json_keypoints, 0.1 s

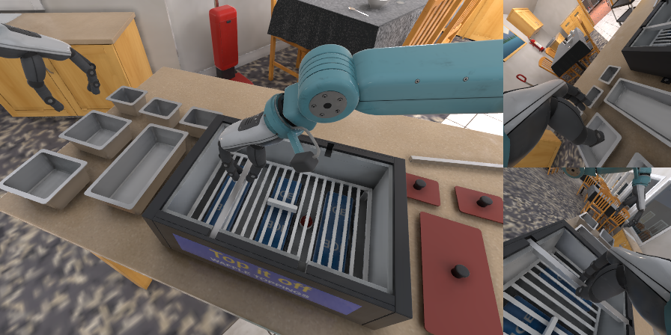R 459 17 108, -2 1 -100, 35 94 0, 10, tips 15 33 125, 21 58 126, 5 58 125. L 596 350 184, 0 0 -100, -82 58 0, 57, tips 15 -11 124, 21 -83 126, 4 -83 126. Base. Head 0 50. Camera 182 0 456, 64 0 -77, 0 -100 0
{"right": {"points": [461.1, 15.8, 227.5, 453.5, 3.2, 107.4, 464.0, 31.4, 107.6], "thumb": [15.0, 32.7, 125.1], "index": [21.3, 57.5, 126.4], "middle": [4.7, 58.1, 125.1]}, "left": {"points": [596.2, 350.5, 304.4, 564.6, 372.3, 184.3, 627.7, 327.9, 184.4], "thumb": [15.0, -10.8, 124.5], "index": [21.4, -82.6, 125.7], "middle": [3.8, -83.4, 125.7]}, "base": [0.0, 0.0, 0.000], "head": [0.002, 0.874]}

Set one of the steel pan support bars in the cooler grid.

{"right": {"points": [461.1, 15.9, 230.0, 453.0, 1.7, 109.9, 464.6, 32.9, 110.1], "thumb": [15.0, 31.3, 125.1], "index": [21.2, 60.0, 126.4], "middle": [4.7, 60.2, 125.1]}, "left": {"points": [596.2, 350.4, 304.5, 564.4, 372.4, 184.4, 627.9, 327.7, 184.5], "thumb": [14.8, -10.9, 124.5], "index": [21.4, -82.4, 125.7], "middle": [3.8, -83.2, 125.7]}, "base": [0.0, -0.1, 0.000], "head": [0.004, 0.873]}
